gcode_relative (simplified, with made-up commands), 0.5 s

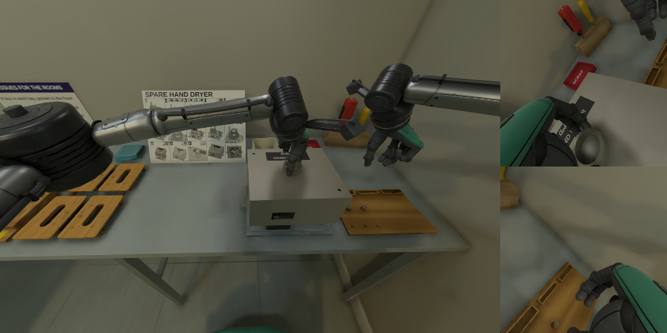R 483 -360 196, 0 0 -100, 15 -99 0, 34, tips 15 22 124, 23 71 125, 7 72 126, -10 40 66, -21 39 60. L 484 -132 187, -1 1 -100, -87 49 1, 43, tips 16 -17 124, 24 -75 125, 6 -75 125, -10 -43 56, -22 -42 51. Base. Camera 144 -3 483, 75 -3 -66, -3 -100 0

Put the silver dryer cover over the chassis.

T1 G91 G1 X0.0 Y0.0 Z0.0 A0.0 B0.0 C0.0 S34.7
T2 G91 G1 X-0.3 Y-0.6 Z-27.0 A0.0 B0.0 C0.0 S28.5
